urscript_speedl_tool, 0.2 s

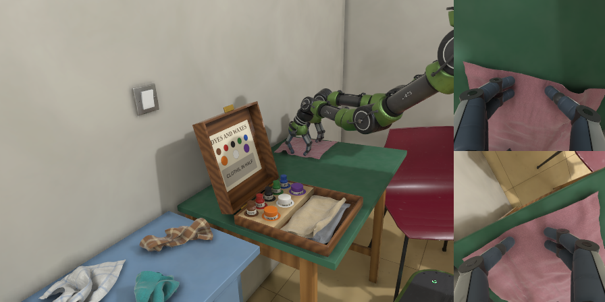R 414 557 1597, 2 100 -3, 52 -3 -85, 47, tips 0 -33 145, 12 31 146, -12 32 146. L 298 558 1425, 3 100 -2, -85 4 52, 48, tips 0 34 145, 12 -31 147, -12 -31 147. Base. Camera 1357, -3 34 94, 100 10 0

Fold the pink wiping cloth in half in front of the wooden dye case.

speedl(in_tool([0.000, -0.001, 0.016, 0.00, 0.00, 0.00]), a=5) # right
rq_move(161) # right
set_thumb([0.000, 0.000, 0.000]) # right
set_index([0.000, 0.000, 0.000]) # right
set_middle([0.000, 0.000, 0.000]) # right
speedl(in_tool([0.000, 0.000, 0.019, 0.00, 0.00, 0.00]), a=5) # left
rq_move(160) # left
set_thumb([0.000, 0.000, 0.000]) # left
set_index([0.000, 0.000, 0.000]) # left
set_middle([0.000, 0.000, 0.000]) # left
set_base([0.000, 0.000, 0.00])
